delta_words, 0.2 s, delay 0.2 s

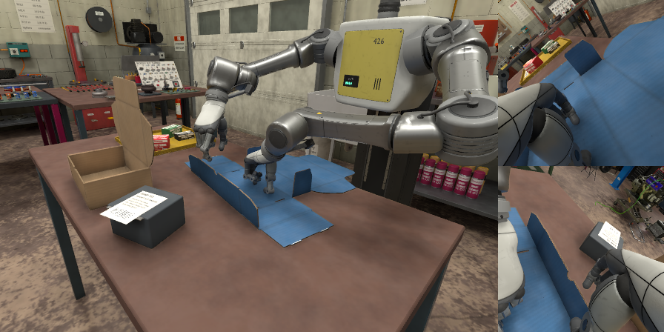R -90 278 768, 8 99 12, -43 14 -89, 30, tips 15 21 123, 16 87 126, 6 47 80, -11 43 72. L 38 378 752, -3 100 3, 54 5 -84, 26, tips 15 -22 120, 17 -81 123, 6 -47 80, -11 -44 72. Base. Camera 383, 0 38 93, 100 -1 0

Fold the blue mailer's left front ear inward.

R left 36 up 6 away 13 tipnear 18 ccw 16 tipleft 1 close 3t500500500i501494498m500500501r500501499 L down 22 away 1 tipright 1 close 2t500496503i498496504m500500500r500500500 B500500500
